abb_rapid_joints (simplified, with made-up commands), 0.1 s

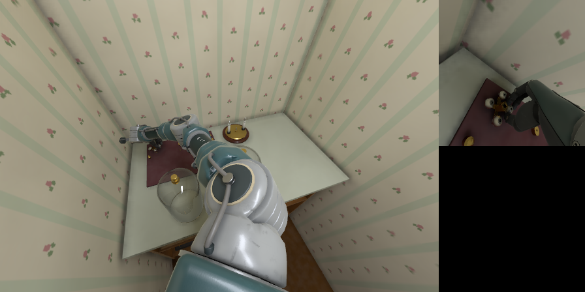R joints 60 45 -81 43 42 -64 78, 601 -530 28, -17 -8 -98, 43 -90 0, 12, tips 15 33 124, 24 60 126, 6 59 125, -10 43 56, -22 42 51. Torso joints 817. Base. Head -73 49. Camera 77 -80 696, 20 -63 -75, -95 -30 0
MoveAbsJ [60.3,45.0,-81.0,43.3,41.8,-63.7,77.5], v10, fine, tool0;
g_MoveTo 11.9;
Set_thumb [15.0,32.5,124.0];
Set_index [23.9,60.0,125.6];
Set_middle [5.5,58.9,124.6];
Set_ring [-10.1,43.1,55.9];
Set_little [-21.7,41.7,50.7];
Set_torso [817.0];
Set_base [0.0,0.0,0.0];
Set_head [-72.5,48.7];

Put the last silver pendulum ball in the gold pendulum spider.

MoveAbsJ [60.3,44.9,-81.0,43.3,41.8,-63.6,77.5], v10, fine, tool0;
g_MoveTo 13.4;
Set_thumb [15.0,31.0,124.0];
Set_index [24.0,61.0,125.6];
Set_middle [5.5,59.8,124.7];
Set_ring [-10.2,43.3,55.8];
Set_little [-21.3,41.7,50.7];
